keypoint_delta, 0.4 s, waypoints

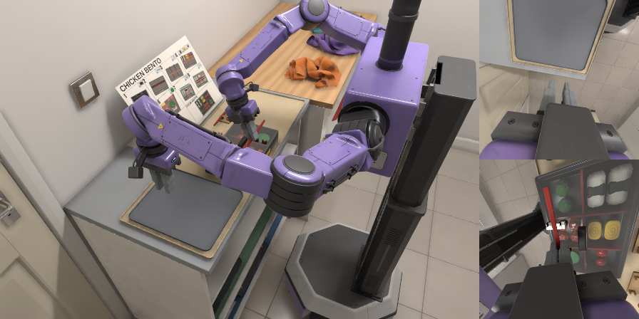R 10 739 886, 31 94 -15, -84 34 41, 7. L -214 635 580, 0 100 0, 90 0 -44, 18. Base. Camera 850, -3 69 72, 100 4 0

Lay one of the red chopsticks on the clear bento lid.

R500527501494503502506498497 L500500500 B500500500
